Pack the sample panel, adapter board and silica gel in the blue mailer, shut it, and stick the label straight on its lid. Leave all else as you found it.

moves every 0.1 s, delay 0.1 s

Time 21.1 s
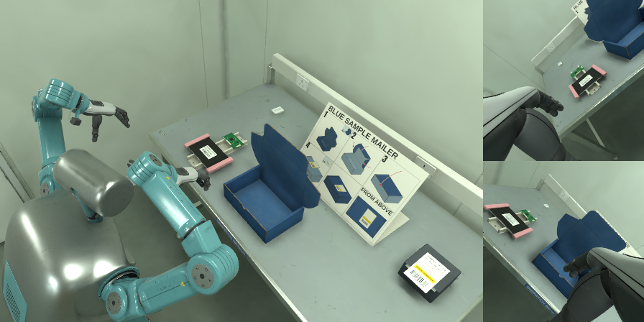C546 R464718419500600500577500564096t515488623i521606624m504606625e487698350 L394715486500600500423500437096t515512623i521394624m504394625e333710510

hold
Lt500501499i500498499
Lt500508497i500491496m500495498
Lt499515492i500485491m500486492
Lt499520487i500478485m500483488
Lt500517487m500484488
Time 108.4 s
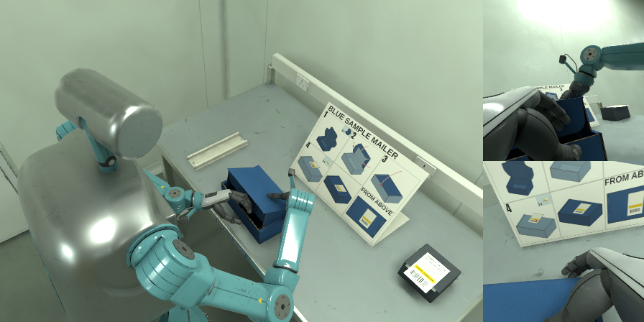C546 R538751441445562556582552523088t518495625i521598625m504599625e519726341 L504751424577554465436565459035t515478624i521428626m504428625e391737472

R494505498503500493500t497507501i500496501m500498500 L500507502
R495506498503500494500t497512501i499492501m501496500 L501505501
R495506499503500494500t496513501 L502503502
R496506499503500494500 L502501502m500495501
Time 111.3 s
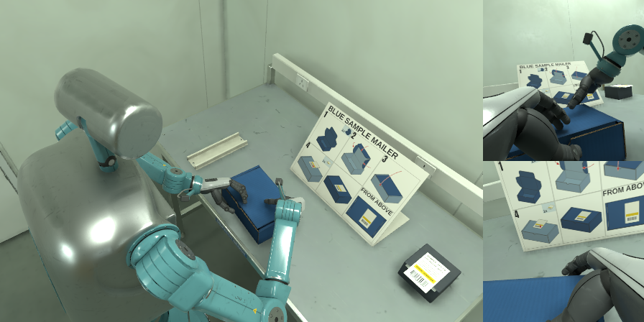C546 R536753440454564561589538527087t515496624i521597625m505599625e515730335 L500753436562567459423542453036t515478624i521428626m504426626e391727485

L499506500
Rm499498501 L500503500m500503499
hold
Lm499504499
Rm499497500
R500498501500500500500t500506500i500496500m499500500 L500500500t500497500i500505500m500505500
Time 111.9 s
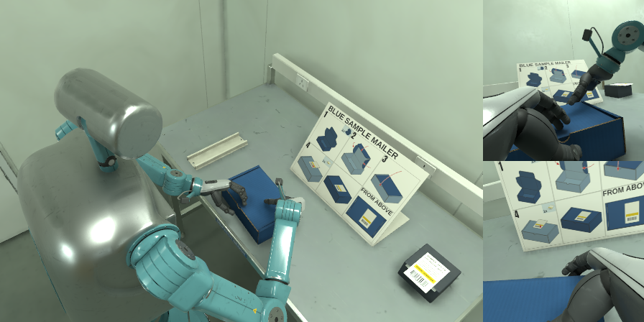C546 R536753440454564561589538527087t515496624i521598625m504598626e515730335 L500755436562567459423543453036t515478624i521428626m504427625e391728484

R501491502500500497500t500512500i500490500m500501500 L500494500t500496500i500506500
R504483501500499494500t500514500i500488500 L500487502500500502500t500496500i500506500m500505500e506491510
R509479495499499491500t500514500i500488500 L501481506500500503500t500496500m500505500e508486515
R516479486499499488500t500513500i500488500 L502481511500499504500t500497499i500503499m500501499e507484517
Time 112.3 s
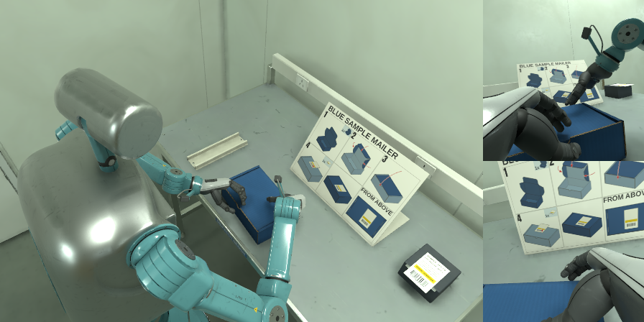C546 R537749440456566561590534528073t515506624i521589625m504599626e516729335 L500752436561568459422542453028t515475624i521433626m504431625e392727486

R523484473499498485500t500512500i500488500 L503484519500499504500t500501500i500501500m500501500e505482518
R527489463498498483500t500510500i500488500e509486463 L503488526500499505500t500499500i500501500m500501500e503478519
R530492458498498482500t500508500i500489500e507483457 L504489529500499505500t501491498i500506498m500504499
R531493457499497482500t500507500i500495500 L504490530500499505500t500501500i500499500m500500501
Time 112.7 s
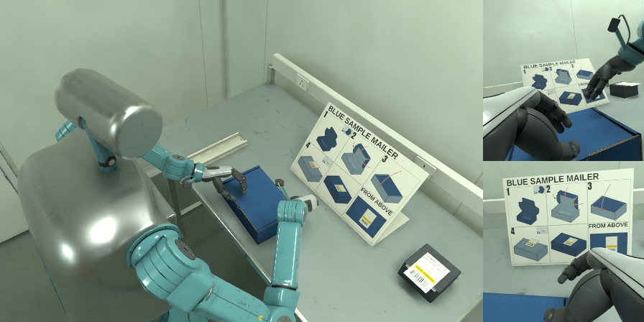C546 R546743429471576558595515529051t515520624i521574625m504599626e520724325 L501745444557572460420536452024t515473624i521435625m504433625e394719494

R532494456499497482500t500501500i500496500 L504491531500499506500t500501500
R532493456499497482500t500501500 L504491531500499506500t499503501m500499501
R532494456498498482500t500501500 L504490530500498505500
R531494456498498482500t500504499i500496499m500498500 L504491529500498505500
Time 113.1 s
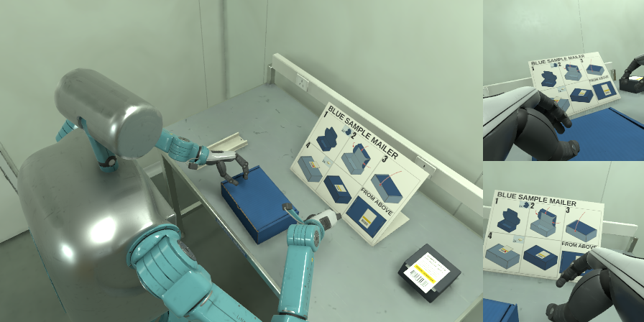C546 R560740410490582556594489533043t515525624i521567625m504599626e520716306 L502741457552576461418530451023t515472624i521435625m504434626e394709501

R531496457499498483500t500497500i500499500m500500499 L503492525500499504500
R532497457499498483500t500501500m500495500 L502494518500500503500
R533499458499498483500i500502501m500490500 L501497509500500502500
R533500459499498483500i500501500m500487500
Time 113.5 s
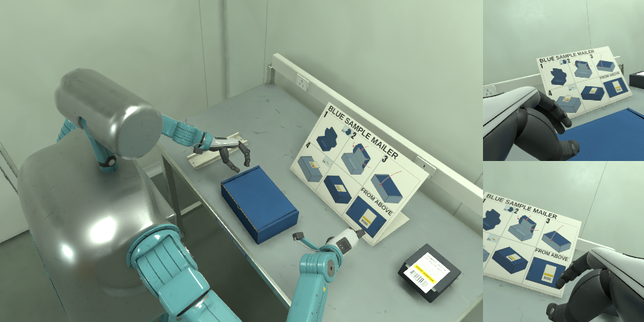C546 R575738391510584554587466536041t515525624i521566625m504597625e516705291 L503738467548579462418525449022t515472624i521435625m504434626e394701504

R532501459499498484500m500488500
R532501459498498484500m500488500
R532501459498498483500m500488500
R531502461499498484500m500488500
